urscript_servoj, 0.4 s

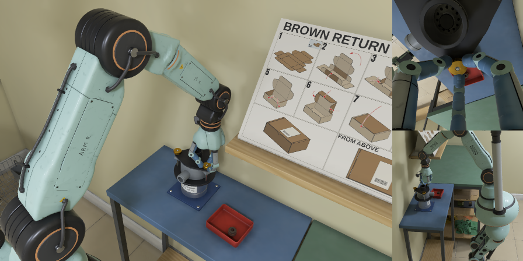R joints 8 21 106 1 47 52, 458 -66 171, -1 0 -100, 49 -87 -1, 18, tips 0 -17 145, 16 6 145, -13 11 145. Torso joints 291. Base. Camera -158 -442 834, 66 46 -59, 59 -81 4
servoj([0.1416, 0.3670, 1.8421, 0.0210, 0.8247, 0.9047])
rq_move(222)
set_thumb([0.000, -0.017, 0.145])
set_index([0.016, 0.006, 0.145])
set_middle([-0.013, 0.011, 0.145])
set_torso([0.291])
set_base([0.000, 0.000, 0.0000])

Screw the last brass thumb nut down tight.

servoj([0.1418, 0.3658, 1.8411, 0.0224, 0.8272, 0.9973])
rq_move(229)
set_thumb([0.000, 0.008, 0.130])
set_index([-0.019, -0.005, 0.120])
set_middle([0.012, -0.014, 0.121])
set_base([0.000, 0.000, -0.0001])
